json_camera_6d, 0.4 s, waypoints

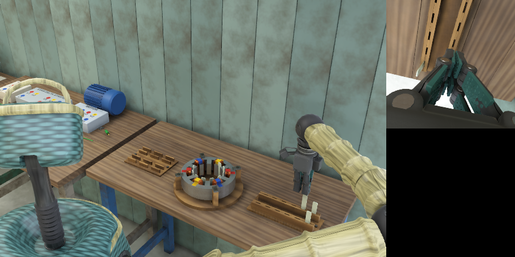R 363 198 1428, 2 87 50, 56 -42 71, 1. Camera 1007, -1 -87 -50
{"arm": {"position": [0.363, 0.198, 1.428], "rotation": [-0.827, -0.268, 0.494, 0.562, -0.417, 0.714], "gripper": 0.001}}

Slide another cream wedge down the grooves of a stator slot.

{"arm": {"position": [0.313, 0.132, 1.424], "rotation": [-0.824, -0.268, 0.499, 0.566, -0.416, 0.712], "gripper": 0.000}}
